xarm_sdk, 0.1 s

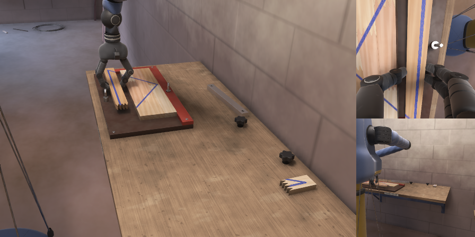R 580 117 879, -2 0 -100, -99 16 2, 39, tips 0 -31 176, 15 30 178, -15 30 178. Base. Camera 202 -1236 1475, 39 79 -48, 90 -43 2
arm.set_servo_cartesian([580.4, 116.7, 879.0, 179.0, 0.1, -99.2])
arm.set_gripper_position(217)
arm.move_thumb(0.0, -31.1, 175.7)
arm.move_index(15.2, 30.3, 177.6)
arm.move_middle(-15.2, 30.4, 177.6)
base.move(0.0, 0.0, 0.0)

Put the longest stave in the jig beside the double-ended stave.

arm.set_servo_cartesian([579.5, 116.0, 866.9, 179.0, 0.2, -99.1])
arm.set_gripper_position(134)
arm.move_thumb(0.0, -8.4, 168.0)
arm.move_index(15.2, 12.4, 172.6)
arm.move_middle(-15.2, 12.5, 172.6)
base.move(0.1, 0.0, 0.0)
